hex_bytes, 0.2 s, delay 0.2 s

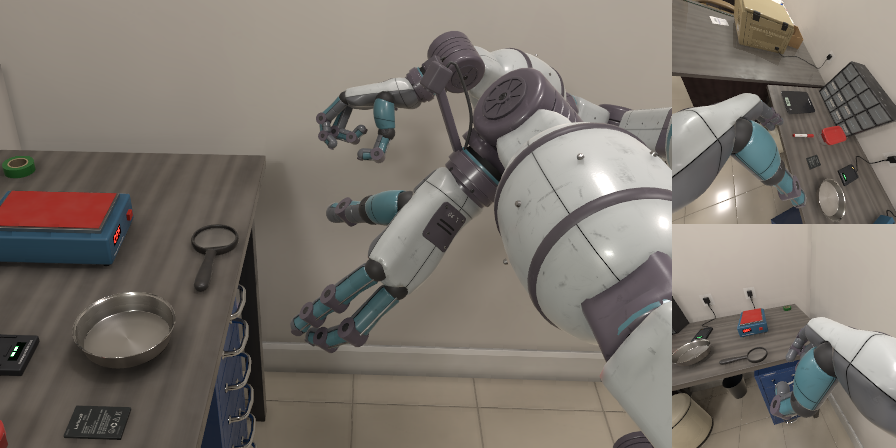R 17 681 1243, -39 78 -50, -85 -10 51, 25, tips 24 26 133, 25 88 135, 8 54 93. L -9 500 669, -71 58 40, 20 -37 91, 119, tips 21 14 152, 30 -130 154, 6 -130 154. Camera 823, 0 55 83, 100 0 0

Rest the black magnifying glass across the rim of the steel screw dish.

88B90F92E84D72377DD187FD80E8038057E67F77FF7F97F4800800800800800800000800800800800800800800800800
